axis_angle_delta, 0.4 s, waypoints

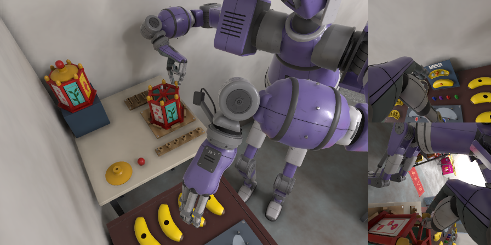R 201 -389 967, 51 22 -83, -36 93 3, 4, tips 16 33 125, 16 58 126, 7 44 66, -10 42 59. L 605 -7 1115, 0 0 -100, -100 0 0, 96, tips 15 12 123, 21 -106 124, 4 -106 125, -13 -107 122. Base. Camera 812 148 1632, -50 -43 -75, -58 81 -8

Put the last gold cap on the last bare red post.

right position: -0.1 0.2 -1.5; rotation: 0.59 -0.80 0.00 2.7; gripper: 0.0; thumb: 0.1 0.7 -0.2; index: 0.1 -0.7 -0.2; middle: 0.0 0.0 0.0; ring: 0.0 0.0 0.0
base: 0.0 0.0 0.0
